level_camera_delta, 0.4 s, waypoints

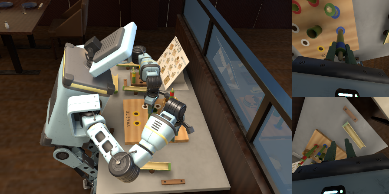R 179 873 761, 12 98 14, -51 18 -84, 26. L 81 987 1058, -1 100 -1, -43 -1 -90, 25. Base. Camera 1193, 3 64 77, 100 -5 0

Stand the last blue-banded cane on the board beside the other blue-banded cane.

R500500500 L499531498501500500475 B500500500
